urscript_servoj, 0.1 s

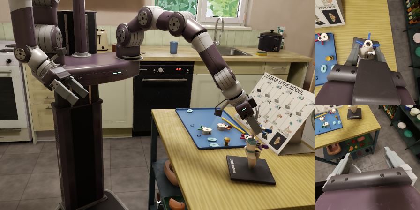R joints 41 -9 53 136 97 52 -10, 299 -165 303, 58 53 -62, 74 -65 13, 94. L joints 9 58 23 55 -63 25 91, 662 372 197, 43 45 -78, 72 -70 -1, 47. Torso joints 843. Base. Camera 1156 -496 627, -73 58 -36, 61 79 4
servoj([0.7124, -0.1494, 0.9192, 2.3815, 1.6931, 0.9024, -0.1811]) # right
rq_move(0) # right
servoj([0.1615, 1.0102, 0.4002, 0.9562, -1.1020, 0.4353, 1.5807]) # left
rq_move(127) # left
set_torso([0.843])
set_base([0.000, 0.000, 0.0000])

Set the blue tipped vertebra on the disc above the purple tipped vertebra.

servoj([0.1615, 1.0615, 0.4246, 0.9011, -1.1440, 0.4264, 1.6262]) # left
rq_move(154) # left
set_base([0.000, 0.000, -0.0004])
